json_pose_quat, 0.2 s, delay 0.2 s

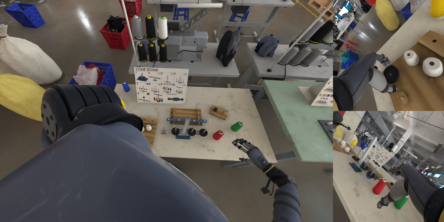R 493 -154 167, 12 59 -80, 20 77 60, 96, tips 15 -12 123, 21 106 124, 4 106 125, -13 107 122, -28 104 102. L 56 486 32, 0 0 -100, 50 -87 0, 74, tips 15 -2 124, 24 -91 125, 6 -91 125, -10 -40 66, -22 -39 60. Base. Head 44 60. Camera 98 47 889, 36 35 -87, 70 -72 0
{"right": {"position": [0.493, -0.154, 0.167], "rotation": [0.024, 0.116, 0.942, 0.315], "gripper": 0.096, "thumb": [0.015, -0.012, 0.123], "index": [0.021, 0.106, 0.124], "middle": [0.004, 0.106, 0.125], "ring": [-0.013, 0.107, 0.122], "little": [-0.028, 0.104, 0.102]}, "left": {"position": [0.056, 0.486, 0.032], "rotation": [0.002, 0.966, 0.257, 0.000], "gripper": 0.074, "thumb": [0.015, -0.002, 0.124], "index": [0.024, -0.091, 0.125], "middle": [0.006, -0.091, 0.125], "ring": [-0.010, -0.040, 0.066], "little": [-0.022, -0.039, 0.060]}, "base": [0.000, 0.000, 0.000], "head": [0.769, 1.048]}

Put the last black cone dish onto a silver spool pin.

{"left": {"position": [0.056, 0.486, 0.029], "rotation": [0.001, 0.966, 0.257, 0.000], "little": [-0.021, -0.039, 0.059]}, "head": [0.767, 1.047]}
